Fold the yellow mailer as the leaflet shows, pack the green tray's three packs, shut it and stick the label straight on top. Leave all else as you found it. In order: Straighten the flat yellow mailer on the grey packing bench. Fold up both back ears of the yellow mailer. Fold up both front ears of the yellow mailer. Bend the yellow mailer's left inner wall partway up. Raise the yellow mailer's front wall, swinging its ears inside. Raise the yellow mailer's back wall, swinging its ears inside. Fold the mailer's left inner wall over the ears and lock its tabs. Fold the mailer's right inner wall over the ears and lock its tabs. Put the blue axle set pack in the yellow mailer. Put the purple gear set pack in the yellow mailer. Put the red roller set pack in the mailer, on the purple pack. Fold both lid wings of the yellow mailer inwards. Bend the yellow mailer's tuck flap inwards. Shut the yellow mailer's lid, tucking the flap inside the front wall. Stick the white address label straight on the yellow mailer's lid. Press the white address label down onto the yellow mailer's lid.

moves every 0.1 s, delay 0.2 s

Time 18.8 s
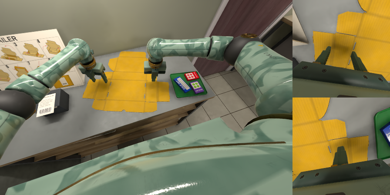C562 R513631352500600500600500502000e579558327 L431631350500600499599500489049e409567281

R501510500 L501511501
hold
L500505499
hold
R500504501500499500500 L500505497500499500500
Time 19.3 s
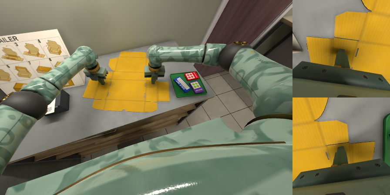C562 R513638354500600500600500503000e577563327 L431638353500600500599500486000e414570284

R498504506500494499500 L499505490500494500500
R496504512500488499500 L498505481499489500500
R493504516500485500500 L498505476499486500500
R492504517500485500500 L499505474499485500500
R491504517501486500500 L500505474499485499500
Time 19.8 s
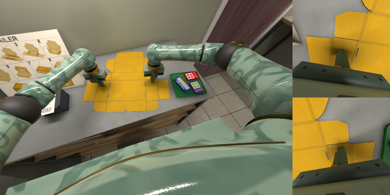C562 R512638357500600500599500515000e575563328 L431637348500600501600500497000e410571281

R490504516501487500500 L500505476499486499500
R492504512501490500500 L501505482499489500500
R495503507500493500500 L501504488499493500500
R498498504 L500500494
R501493504501499500500 L497494499
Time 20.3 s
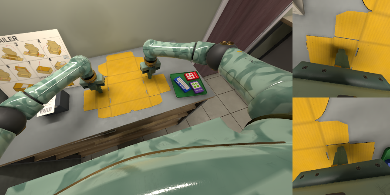C562 R507638364500600500593500537000e567564329 L431637337500600501598500521000e400574272

R508490514 L484490508
R515491525 L470491518
R517498529 L465498525
R515506525 L469504527
R509511514 L482510517
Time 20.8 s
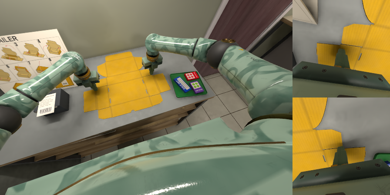C562 R511635372500600500592500539000e567562329 L422635341500600500598500522000e399571273

R503512505 L494513505
R500507500 L500509500
R500503499
hold
hold
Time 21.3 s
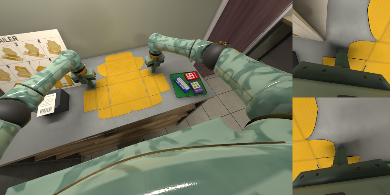C562 R514639378500600501592500539000e563564329 L415638348500600501598500522000e404571277

R491502495500501500500 L503503502500501500500
R483501492500502500500 L505502504
R485501493 L505501504500501499500
R493500497501501501500 L503500503501501500500
R496497499507500503500 L502497502508501502500
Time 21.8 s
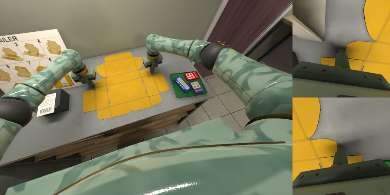C562 R511639376500600501593499537000e562564329 L416638348500600500598500521000e405571278

R497494499513500506500 L503494501515500502500
R496491497516500508500 L504491500518500502500
R496489496516500508500 L506489500518499502500
R494488496511507507500 L508489500513493500500
R492487496504513508500 L509488500507487496500
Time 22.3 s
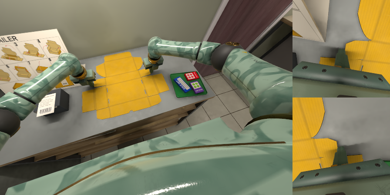C562 R510636376493598520593499536000e571564328 L416635348495598520598501521000e397572271

R489486496498510512500e510495499 L512486502505490489500
R486485495495503516500 L516484504505497484500
R478484493493499516500 L523485507503501482500
R471487491492497514500 L529488509501503484500
R467492491494496507500 L533492511499504491500e511497515
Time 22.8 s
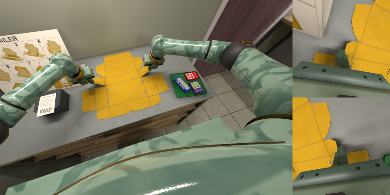C562 R506628375478595524596516523000e579562327 L420628350505595532593484533000e392573265

R468492490496495501500 L533491510497505498500
R470494489498496499500 L531494507497504500500
R473498490498498499500 L528498506
R476506491 L526506506499500499500
R477512492 L523512506
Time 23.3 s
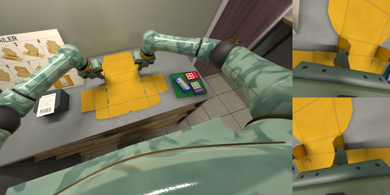C562 R489624369470594514592526528000e571562328 L437624354518594528593474528000e398571272

R481518493 L520517505
R486519495 L515519503
R492517497 L509518502
R496511498 L504511501
R501496500501500499500 L499496499500500501500
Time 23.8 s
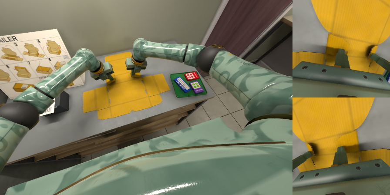C562 R479632366470595512593526528000e560566327 L447632357518595527592474528000e407574277

R506482502501500498500 L494482497500500502500
R514473504501500496500 L486473495499500504500
R521471505502500494500 L480470493498500506500
R527470505502500493500 L474471490498500507500
R532474501501500493500e523478505 L472474484498500507500
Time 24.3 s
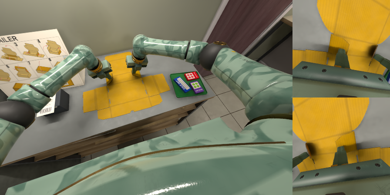C562 R483626367474596514594521528000e561564328 L444626356514595526594478528000e405573277

R536485487499499494500 L477485470496501505500
R538496472497498494500 L484496456494502503500
R538506464496498494500 L488506449493503502500
R536511463495497494500 L489511448493503502500
R535516463495497494500 L491515449493503502500
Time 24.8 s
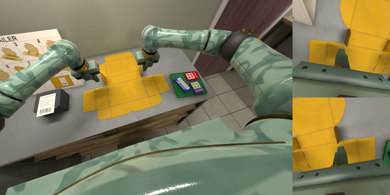C562 R501618360485598513595511530000e575555330 L433617341506598520596489527000e393566270

R534518463495497495500 L492517451493503502500
R534518461495498495500 L493517449492503502500
R532517461496498494500 L494518449493503502500
R527523463496497494500 L498523454493502502500
R521529467495497495500 L501529461493502502500
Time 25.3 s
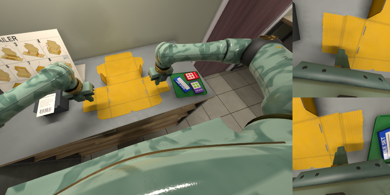C562 R519626341494600505594504534000e591557324 L428625314502600508597496523000e382567255

R512528480496498497500 L501528478495502502500
R504523493498499498500 L501523492
R500513499500500499500 L501513498
hold
hold
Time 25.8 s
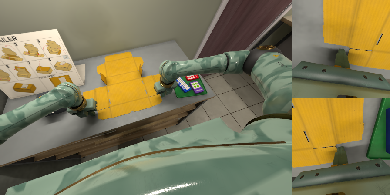C562 R526638330500600500593500537000e595562321 L428638301500600501598500520000e380572248

R497503498 L508503502
R495502496 L514502503
L514501503
R497501497501500501500 L508500503501500499500
R497498498507500504500 L503498502508500501500
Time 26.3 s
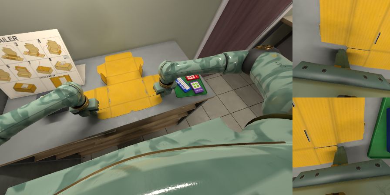C562 R526638329501600501593499537000e594562321 L431638302499600500598501520000e382572250

R497494498513500506500 L503494501515500502500
R496491498516500508500 L504491500518501502500
R495489497516501508500 L505489501518499502500
R494488496510507507500 L506488501513492500500
R493487496504513508500 L509487501507487496500
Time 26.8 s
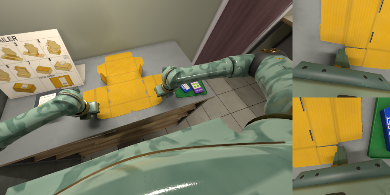C562 R526636329493598520593499536000e598563318 L431636302495598520598501521000e380573245

R490486496498510512500 L511486502505491489500
R486484496495503516500 L515484504505497484500
R478484494494499517500 L521484507503500482500
R471486493493497514500 L528486510501503484500
R467491492494495507500e482500512 L532491512499504491500
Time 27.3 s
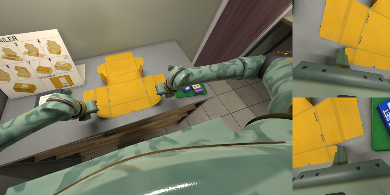C562 R522628328478595524596516523000e603562315 L435628303505595532593484533000e378572240

R467491491496495501500 L533491511498505497500
R469494489497497499500 L531494507497504500500
R473498489498499499500 L528498506
R475506491 L526506506499500499500
R477513493 L523513506
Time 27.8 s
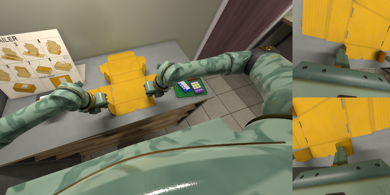C562 R505624322470594513593526527000e594563320 L452624308517594528593475528000e383575249

R482517494 L519518505
R487519495 L514520504
R492517497 L509518502
R495512498 L504512501
R501496500500499499500 L499496499500500501500
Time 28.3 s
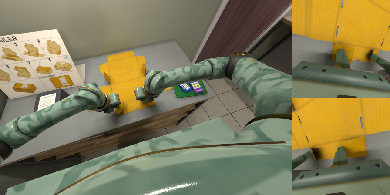C562 R495632319470595513593526527000e582569322 L463632311518595527592474528000e392581256

R507482501501499498500 L494481497500500502500
R514473504502500496500 L486473496499500504500
R520470506502501494500 L479470495498500506500
R525471510501500494500 L473471495498500507500
R526475514501499493500 L468474496498501507500
